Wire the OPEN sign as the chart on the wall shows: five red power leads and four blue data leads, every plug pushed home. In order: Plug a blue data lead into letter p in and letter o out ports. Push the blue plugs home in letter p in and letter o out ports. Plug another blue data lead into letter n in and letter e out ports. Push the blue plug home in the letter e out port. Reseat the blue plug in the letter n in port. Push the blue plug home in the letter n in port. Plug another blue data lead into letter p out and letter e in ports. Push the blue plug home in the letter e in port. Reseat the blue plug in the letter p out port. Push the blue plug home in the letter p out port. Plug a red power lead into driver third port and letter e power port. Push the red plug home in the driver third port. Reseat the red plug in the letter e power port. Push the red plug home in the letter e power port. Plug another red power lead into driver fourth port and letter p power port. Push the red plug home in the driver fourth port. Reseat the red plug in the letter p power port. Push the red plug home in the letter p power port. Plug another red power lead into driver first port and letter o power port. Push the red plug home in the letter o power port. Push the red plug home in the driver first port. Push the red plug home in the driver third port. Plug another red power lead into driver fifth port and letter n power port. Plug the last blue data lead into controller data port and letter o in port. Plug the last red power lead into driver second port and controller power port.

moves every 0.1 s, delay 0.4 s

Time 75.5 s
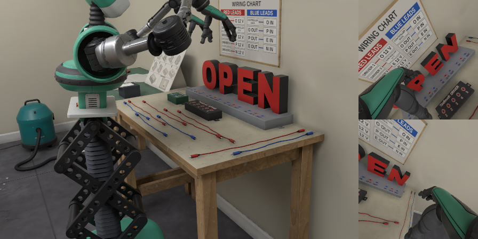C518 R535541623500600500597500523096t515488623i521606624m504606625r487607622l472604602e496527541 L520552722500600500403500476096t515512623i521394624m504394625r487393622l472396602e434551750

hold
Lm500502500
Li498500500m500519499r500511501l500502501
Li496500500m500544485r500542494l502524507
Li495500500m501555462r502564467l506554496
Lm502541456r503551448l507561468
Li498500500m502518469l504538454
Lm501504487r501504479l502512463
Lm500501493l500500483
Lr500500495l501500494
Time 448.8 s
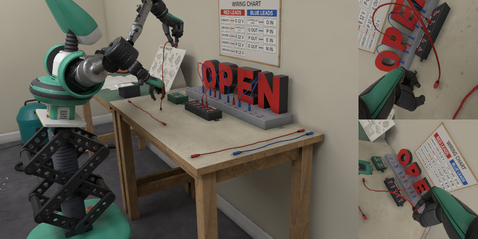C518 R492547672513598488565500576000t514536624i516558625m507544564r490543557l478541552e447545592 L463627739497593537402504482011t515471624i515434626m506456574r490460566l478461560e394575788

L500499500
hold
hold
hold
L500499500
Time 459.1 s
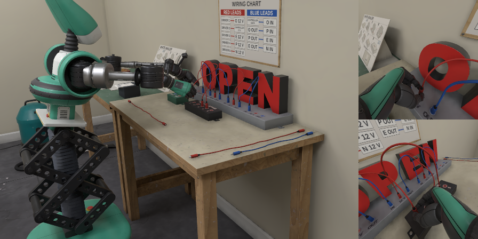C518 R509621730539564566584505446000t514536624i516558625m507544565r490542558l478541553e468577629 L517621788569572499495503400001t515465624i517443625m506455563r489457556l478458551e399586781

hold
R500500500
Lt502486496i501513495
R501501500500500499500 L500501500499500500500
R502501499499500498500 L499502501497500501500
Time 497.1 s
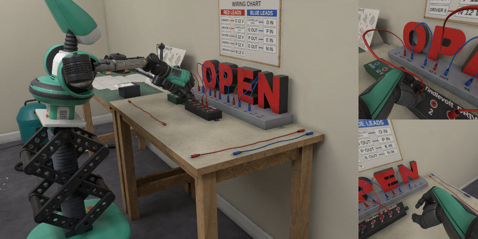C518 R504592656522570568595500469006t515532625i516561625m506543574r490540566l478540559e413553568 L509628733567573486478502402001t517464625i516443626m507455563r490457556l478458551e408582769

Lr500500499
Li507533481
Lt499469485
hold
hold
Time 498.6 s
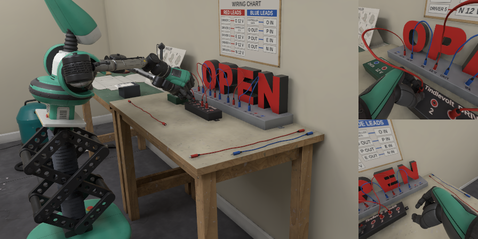C518 R504592656522570568595500469006t515532625i516561625m506543574r490540566l478540559e413553568 L509629733568572486478502402000t517464624i516443625m507455563r490457556l478458551e408583769

hold
L500504500t500483494i503518493
L500499501t499500500i500501500
L501498500t499501500i499500500
Lt499501500i499499500e501495500
L500499500t500501499i499498499
L499499500t500502499i499498499
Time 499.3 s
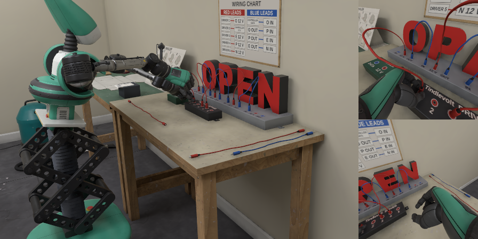C518 R504592656522570568595500469006t515532625i516561625m506543574r490540566l478540559e413553568 L509629733567572486478502402000t518463624i517443626m507455563r490457556l478458551e408583769

L495498501t499504499i498495499m500502503r500500503l501502502
L488495501t498503500i499496500m500501503r500501504l500501503
L477491501m500501507r500502507l501502505
L467488499500498500500l500501504
L462486496500496500500r500500504e490493515
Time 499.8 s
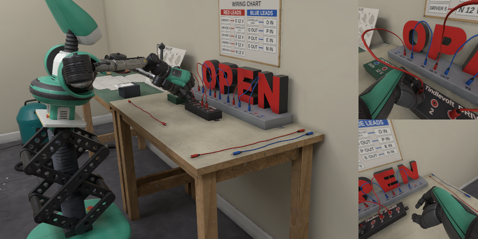C518 R504592656522570568595500469006t515532625i516561625m506543574r490540566l478540559e413554568 L509629733567573486478501402004t517467624i516440625m507455563r490457556l478458551e408582769

L462486493499495500500m499500502r500500502l500500502e493492511
L462485491499494499500m499500502r500500502e495495507
L464486490500492499500m500500502l500500502e499498502
L471488492500492499500m500500502r500500502e501499498
L479492493499494499500i500501500m500500502e502500497
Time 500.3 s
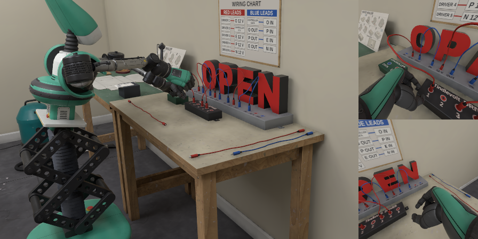C518 R504592656522570568595500469006t515532625i516561625m506543574r490540566l478540559e413553568 L496624733567573488481501402008t516470624i515436625m507456570r490459563l478460557e403580777

L487495495499496499500m500500502l501500501
L493498498500497500500
L497499499
hold
hold
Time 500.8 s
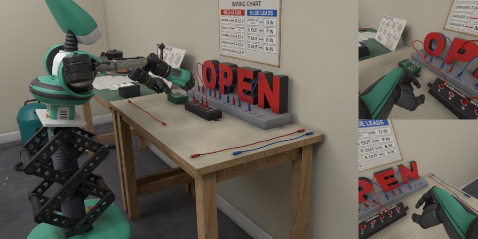C518 R504592656522570568595500469006t515532625i516561625m506543574r490540566l478540559e413553568 L479617729571571495493500400008t516470624i515436625m506457573r490459566l478460559e402578778

hold
L509499494500502500500
L519499486500505500500
R500500500 L530498481500508500500
L539497479500509500500e513495480
L544497482500509500500e513494479
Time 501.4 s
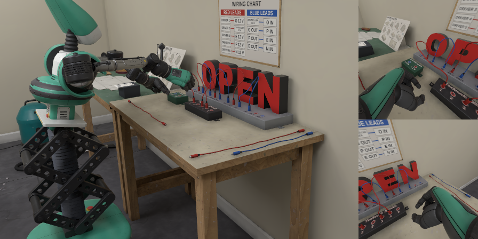C518 R504592656522570568595500469006t515532625i516561625m506543574r490540566l478540559e413553568 L477616728571571497495500400008t516470624i515437625m506457574r490459566l479460560e403578778

L544497487500508499500e511497480
L537497493500507499500e508499484
L527497497500505499500e505499489
L516498499e503499494
L509499500500502499500
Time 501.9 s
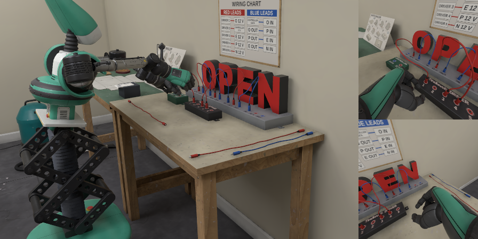C518 R504592656522571567595500469006t515532625i516561625m506543574r490540566l478540559e413553568 L494615719569571488482500402008t516470624i515437625m506457574r490459566l479460560e409577768

L504499500500501500500
hold
hold
hold
hold
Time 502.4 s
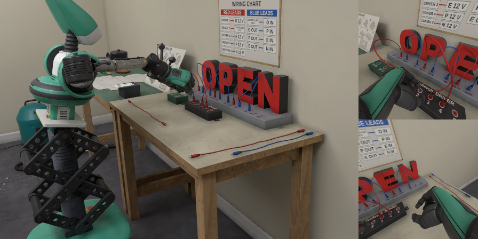C518 R504592656522570568595500469006t515532625i516561625m506543574r490540566l478540559e413554568 L507615716568571482474500403008t516470624i515437625m506457574r490459566l479460560e412577763

hold
L500501500
hold
L499500500
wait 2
L506505499
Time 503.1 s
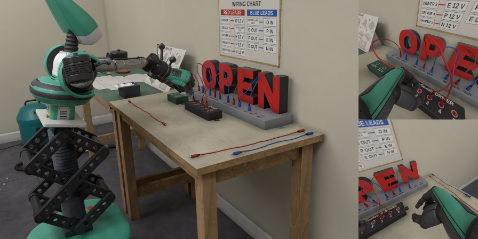C518 R504592656522570568595500469006t515532625i516561625m506543574r490540566l478540559e413554568 L508615716568571482474500403008t516470624i515437625m506457574r490459566l479460560e412577762

L512510497e502512490
L518515496e504518483
L521517494499500499500e504520479
L519514495e504519479
L515510496
L509505498
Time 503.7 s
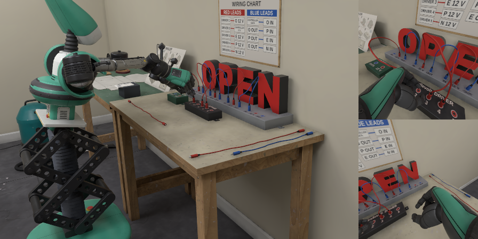C518 R504592656522571567595500469006t515532625i516561625m506543574r490540566l478540559e413554568 L510617716568571482474500403008t516470624i515437625m506457574r490459566l479460560e412579760

L504502499
L502501499500500500500
hold
hold
hold
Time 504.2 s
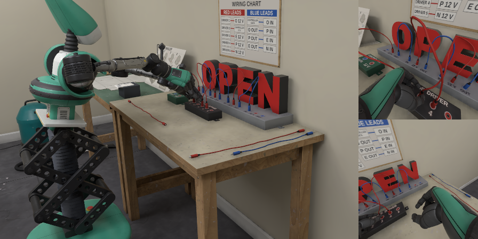C518 R504592656522571567595500469006t515532625i516561625m506543574r490540566l478540559e413553568 L519624714568571482474500403008t516470624i515437625m506457574r490459566l479460560e414586751

L501499499t499496500i500505500
L502499498
Li501505500
Lt500496500i501505500
Li500505500
Lt500496500i500505500
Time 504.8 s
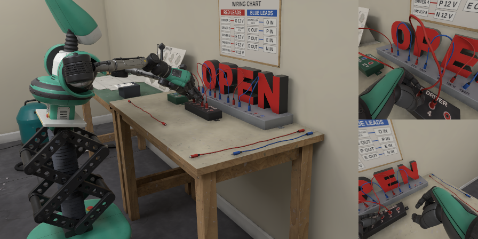C518 R504592656522570568595500469006t515532625i516561625m506543574r490540566l478540559e413553568 L520624713568571482474500403007t515469624i515438626m506457574r490459566l479460560e414586750

Lt500496500i500501499
Lt501500500i500503499
Lt501494498i502509497m500500499r500500499l500500499
Lt501488496i503516495m500500497r500500497l500500497
Lt502483494i504519493
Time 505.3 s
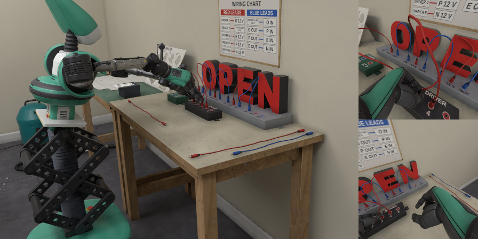C518 R504592656522570567595500469006t515532625i516561625m506543574r490540566l478540559e413553568 L520624713568571482475500403000t515464624i516444626m506457574r490459566l479460560e414586749

Li503518492m500500497r500500497
Li499517492m500500497r500500497l501499498
Li495512495m500500497l501499498
Li501512495m500500497r500500497l500499498
Lm500500497r500500497l500500498
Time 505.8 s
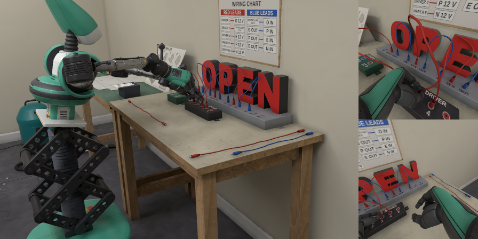C518 R504592656522570567595500469006t515532625i516561625m506543574r490540566l478540559e413553568 L520624713568571482474500403000t515462624i521448626m506457572r490459564l479460557e414586749

Lt503485494i502513494m500500497l500500498
Lt503487495i502510495m500500499
L499500500t503495498i500500499m500500503r500500502l500500502
L500499500t502506501i497488501m500500506r499499505l500501504
Lt502509501i497485501m500500506r500500506
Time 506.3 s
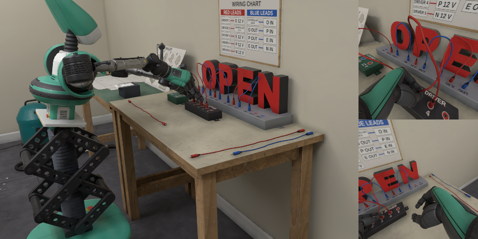C518 R504592656522570568595500469006t515532625i516561625m506543574r490540566l478540559e413553568 L520623713569570482474500403000t513461624i517453624m506456567r490459560l479459554e414586749

Li497484501m500500505
L499499500i498492501m500500502r500500502l500500502
Li499498500m500500502r500500501
Li500501500l500500502
L500501501
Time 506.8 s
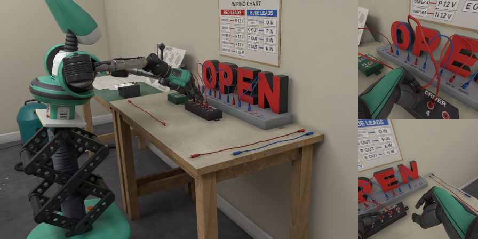C518 R504592656522570568595500469006t515532625i516561625m506543574r490540566l478540559e413553568 L520624713568571482475500403000t515464624i517443625m507457571r490459563l479460557e414586749

L499505501
L499507502
L499507502
L499505501
L499503500
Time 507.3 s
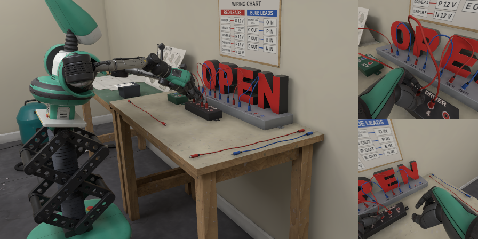C518 R504592656522570568595500469006t515532625i516561625m506543574r490540566l478540559e413553568 L520624713568571482475500403008t515470624i515436625m507457574r490459566l478460559e414586749

hold
hold
hold
L500500501t500495500i501504500
L499500501
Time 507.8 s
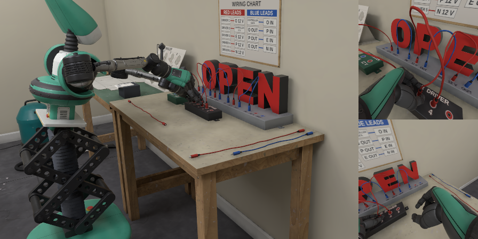C518 R504592656522570568595500469006t515532625i516561625m506543574r490540566l478540559e413553568 L520627713568571482475500403008t515470624i515436625m507457574r490459566l478460559e414588749

Li500505500
Lt500501500i500504500
Li500505500
Lt500496499i500503499
Lt500489497i501507497m500500498r500500498l501500499
Lt501484495i502512495m500500497r500500497l501500497
Li502513495m500500497
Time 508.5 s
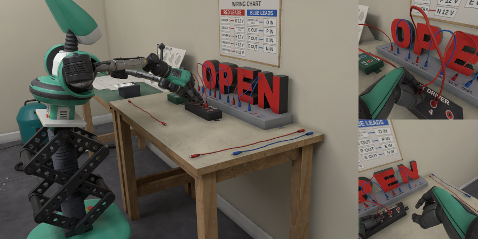C518 R504592656522570568595500469006t515532625i516561625m506543574r490540566l478540559e413553568 L520627714568571482474500403003t515467625i516441626m507457574r490459566l478460559e414588750

Lm500500497r500500497
Lm500500497r500500497l500500498
Lm500500497l500500498
Lm500500497r500500497l500500498
Lm500500497l500499498
Lm500500497r500499497l500499498
hold
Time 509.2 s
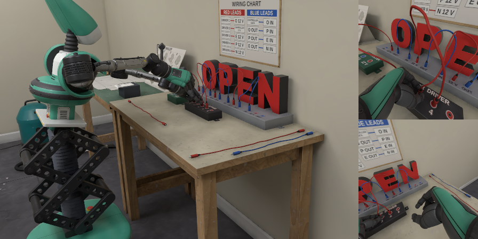C518 R504592656522570568595500469006t515532625i516561625m506543574r490540566l478540559e413553568 L520627714568571482474500403000t515465624i516443625m507456570r490460561l479460555e414588750

Lm500500497l500499498
L499499500r499499499
hold
Lm500499498r499499499
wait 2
L500499500t503478492i504521491m500500501r500499500
Lt504469486i506529485
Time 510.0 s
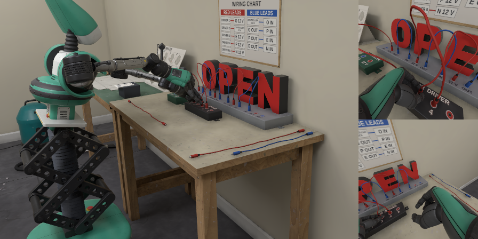C518 R504592656522570568595500469006t515532625i516561625m506543574r490540566l478540559e413553568 L520627714568571482475500403001t515465624i516443625m507455563r490458556l478458551e414588750

L501499500t504468485i506530484
Lt504468485
Lm500500499
L500501501
L500503501t503475490i504524489r500499499
L500504501t502483494i503516493m500499499l500499499
L500506501i503517493
L501508501t502479492i503521491
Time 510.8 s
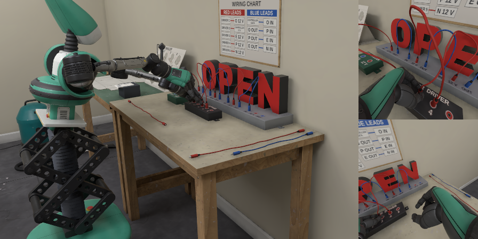C518 R504592656522570568595500469006t515532625i516561625m506543574r490540566l478540559e413553568 L520627713568571482475500403000t515464624i516443625m507455563r490457556l478458551e414588749

L501508501t501476490i502524489m500500501
L501509501t501473488i504526487
Lt501470486i506529485
Lt501468485i505530484
hold
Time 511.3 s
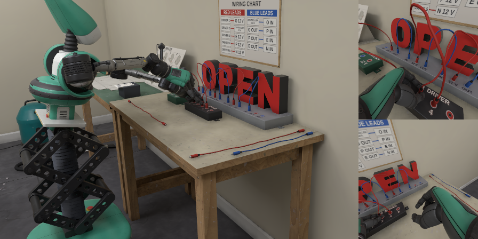C518 R504592656522570568595500469006t515532625i516561625m506543574r490540566l478540559e413553568 L520628714569570482474500403001t517464624i517443625m507454562r490456556l478458550e414589749

hold
L500509499
hold
L501510499
L501511499
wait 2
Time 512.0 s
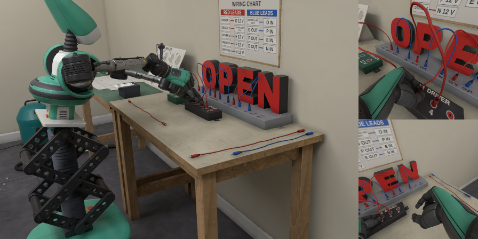C518 R504592656522570568595500469006t515532625i516561625m506543574r490540566l478540559e413553568 L520628714569570482474500403000t518464624i516443625m507454563r490456556l478457550e413589749

hold
L501511498
L501510497
hold
hold
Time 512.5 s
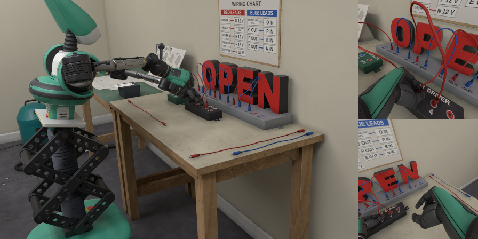C518 R504592656522570568595500469006t515532625i516561625m506543574r490540566l478540559e413553568 L520628714569570482474500403000t519463624i516443625m507454563r490456556l478457550e414589749

hold
L500505500t500483494i503516494
L499501501t501500500i500501500
L500500501t500501500i499499500
L500499500t500501500i499499500
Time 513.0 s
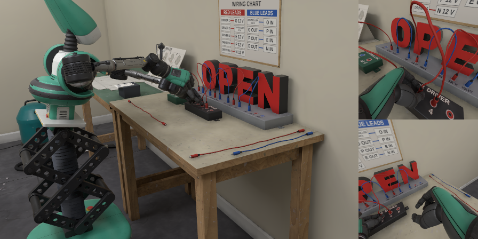C518 R504592656522570568595500469006t515532625i516561625m506543574r490540566l478540559e413553568 L520629713569570482475500403000t519463624i516443625m507454563r490456556l478457550e414589748

Lt500501499i500498499
Lt500502499i500498499
L497498501i500497499
L492496502e500497508
L485492504t498502501i499499501m500502503r500502504l500500502e498495516
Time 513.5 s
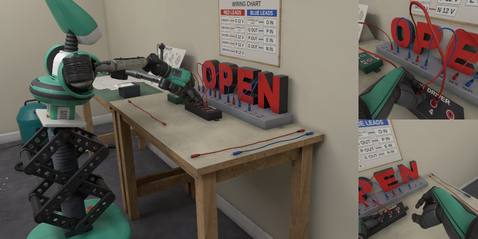C518 R504592656522570568595500469006t515532625i516561625m506543574r490540566l478540559e413553568 L520628713568571482475500403003t519466624i516441625m507454563r490456556l478457550e414589749

L479488505t497501501i499499501m500501506r500501504l500501504e496495521
L477485505t497501501r500501504l501502504
L478483504m499500503r500503504l501503506
L483486503m499502504r500502504
L488489502t499500500m499501505r500502504l500500503
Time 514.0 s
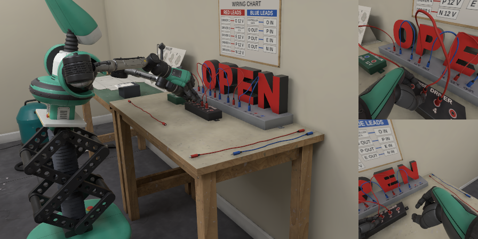C518 R504592656522570568595500469006t515532625i516561625m506543574r490540566l478540559e413553568 L515626715569571482475500403007t518469624i516438625m507456564r490458557l478458551e413588753

L493493501m500500505r500500502l500500502
L497496500m500500502r500500502
Lm500499501
Lr500500502
Li500499500
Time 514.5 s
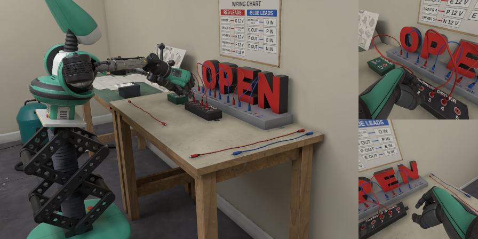C518 R504592656522570568595500469006t515532625i516561625m506543574r490540566l478540559e413553568 L506618716569570482474500403007t515470625i516437625m506457572r490460564l478460558e410586763

hold
L498500500t500502500i499498500
L488499501500499501500
L477498503500498503500e496497510
L467498505500495507500i500499500
L461498508501492511500
L462500509501491513500
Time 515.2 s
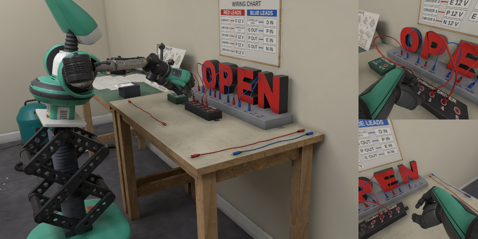C518 R504592656522570568595500469006t515532625i516561625m506543574r490540566l478540559e413553568 L505618716568571482474500403008t515470625i516436625m506456574r490460566l478461559e410586764

L467501511500490514500
L472502512500490515500e500499501
L475503512500490515500e501495500
L477504513500490515500e502482502
L479505514501489515500e503470503
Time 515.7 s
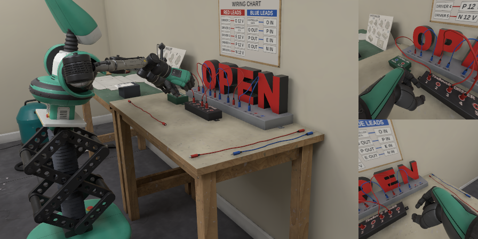C518 R504592656522570568595500469006t515532625i516561625m506543574r490540566l478540559e413553568 L488617720559580489485498401010t515471625i515435625m506456574r490460566l478461559e407585769

L481506516501489515500e502469502
L483507517500490515500e500474502
L484507518500490514500e500479501
L486509519500489514500e500484500
L488511520500490515500e500489499
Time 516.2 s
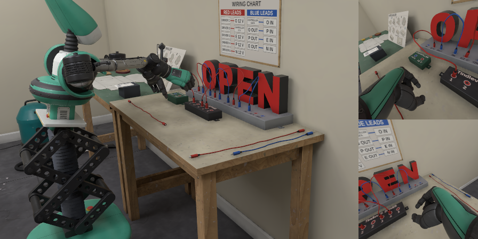C518 R504592656522570568595500469006t515532625i516561625m506543574r490540566l478540559e413554568 L473620727538593498505496400010t515471625i515435625m506456574r490460566l478461559e408579770

L490512521500490514500e500491498
L493511519500492512500e501493497
L495509515500494509500e501498498
L497505509500496505500e501501499
hold
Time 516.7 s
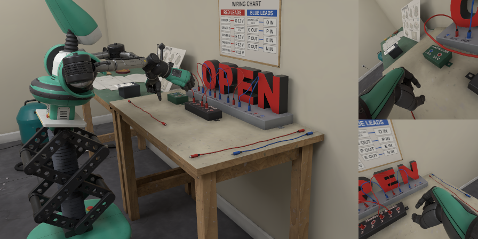C518 R504592656522570567595500469006t515532625i516561625m506543574r490540566l478540559e413553568 L464626739509600504526501403010t515471625i515435625m506456574r490460566l478461559e407567771

hold
hold
L500500500
hold
L500501500
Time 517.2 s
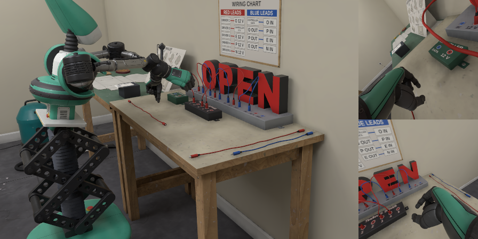C518 R504592656522571567595500469006t515532625i516561625m506543574r490540566l478540559e413553568 L462629744498600504534504406010t515471625i515435625m506456574r490460566l478461559e408567770

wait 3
B500499500
L500500500 B499497500
B498493500
B498489500
B497485500
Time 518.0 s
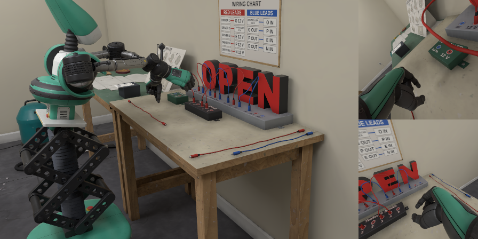C518 R504592656522570567595500469006t515532625i516561625m506543574r490540566l478540559e413553568 L462629744498600504534504406010t515471625i515435625m506456574r490460566l478461559e408567770

B496482500
B495479500
B494475500
B494472500
B493469500
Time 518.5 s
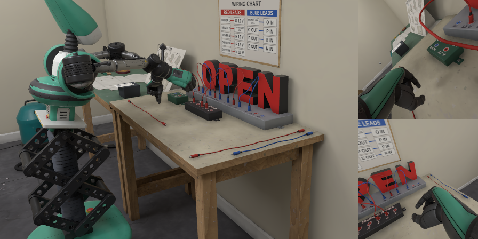C518 R506592651522571567595500469006t515532625i516561625m506543574r490540566l478540559e414553564 L463630739498600504534504406010t515471625i515435625m506456574r490460566l478461559e409567766

B492465499
B492462500
B491460500
B490458500
B490455499
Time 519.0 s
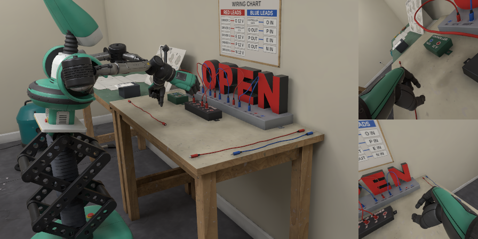C518 R510592636522571567595500469006t515532625i516561625m506543574r490540566l478540559e418553550 L467630724498600504534504406010t515471625i515435625m506456574r490460566l478461559e413567752

B490453499
B489451500
B489450500
B489449500
B488448500
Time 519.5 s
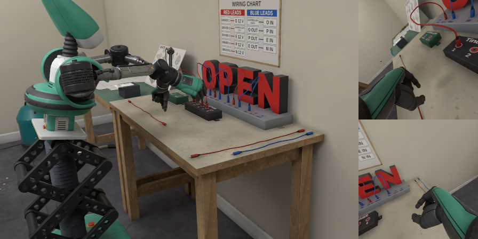C518 R516592613522571567595500469006t515532625i516561625m506543574r490540566l478540559e424553528 L474629701498600504533504406010t515471625i515435625m506456574r490460566l478461559e419567729

B488446500
B488446499
B488446499
B487445500
B488445500
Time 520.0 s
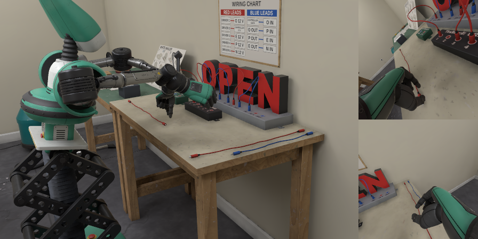C518 R524592585522571567595500469006t515532625i516561625m506543574r490540566l478540559e432553500 L481630673498600504533504406010t515471625i515435625m506456574r490460566l478461559e427567702

B488446500
B488447500
L500500500 B488448500
B489449499
B489451499
